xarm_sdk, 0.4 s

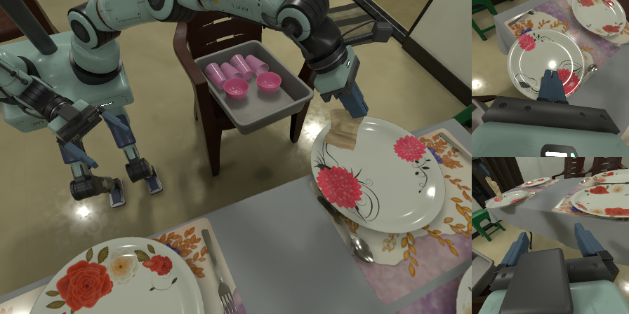R 315 130 826, 80 57 -18, 58 -82 0, 94. L 495 637 928, 52 48 -70, 68 -73 0, 2. Camera 715 265 1333, -45 21 -87, 38 92 2
right.set_servo_cartesian([315.4, 130.0, 826.0, 179.3, -79.7, 35.9])
right.set_gripper_position(846)
left.set_servo_cartesian([495.4, 636.6, 928.4, -179.9, -45.3, 42.7])
left.set_gripper_position(17)

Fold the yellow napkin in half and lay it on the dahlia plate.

right.set_servo_cartesian([315.3, 130.2, 826.0, 179.3, -79.7, 35.9])
left.set_servo_cartesian([490.5, 631.0, 939.6, -179.6, -43.9, 42.8])
left.set_gripper_position(0)
